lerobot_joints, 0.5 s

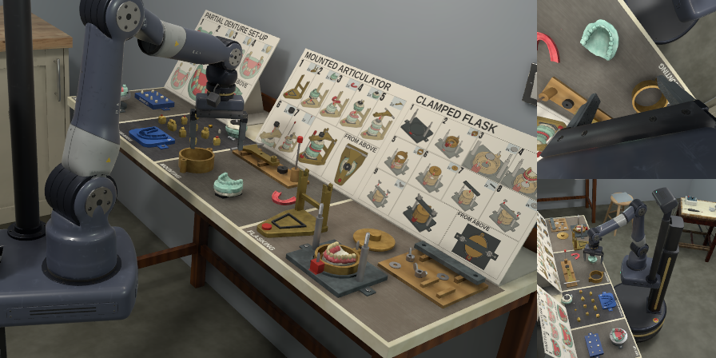R joints -36 16 89 0 75 130, 376 227 93, 0 -1 -100, -100 8 0, 105. Torso joints 361. Base. Camera 77 -1269 690, 26 88 -41, 97 -24 10
{"j1.pos": -35.8, "j2.pos": 16.4, "j3.pos": 88.9, "j4.pos": -0.4, "j5.pos": 75.1, "j6.pos": 130.5, "grip.pos": 95, "t1.pos": 361.3, "forward.pos": 0.0, "left.pos": 0.0, "turn_left.pos": 0.0}

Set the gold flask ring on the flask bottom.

{"j1.pos": -47.3, "j2.pos": 21.6, "j3.pos": 86.2, "j4.pos": -0.3, "j5.pos": 72.5, "j6.pos": 130.2, "grip.pos": 95, "t1.pos": 361.3, "forward.pos": 0.1, "left.pos": 0.1, "turn_left.pos": 0.0}
